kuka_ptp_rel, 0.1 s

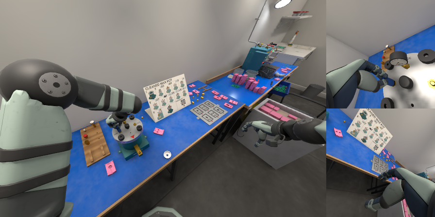R joints 171 77 27 120 65 -3 -61, 442 -364 1077, 0 -1 -100, 98 17 0, 65, tips 13 1 105, 20 78 106, 6 78 106, -8 34 56. L joints 140 5 22 106 62 -22 62, 486 282 1029, 1 1 -100, -17 -99 -1, 3, tips 13 -34 103, 21 -46 106, 5 -53 106, -8 -35 48. Torso joints 762. Base. Camera 136 5 1501, 74 6 -67, 8 -100 0

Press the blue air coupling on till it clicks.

R: PTP_REL {A1 -0.04, A2 -0.02, A3 -0.01, A4 -0.05, A5 -0.05, A6 -0.01, A7 -0.03}
R: GRIP(64.8)
L: PTP_REL {A1 -0.25, A2 -0.10, A3 0.07, A4 -0.04, A5 -0.03, A6 0.09, A7 0.21}
L: GRIP(0.0)
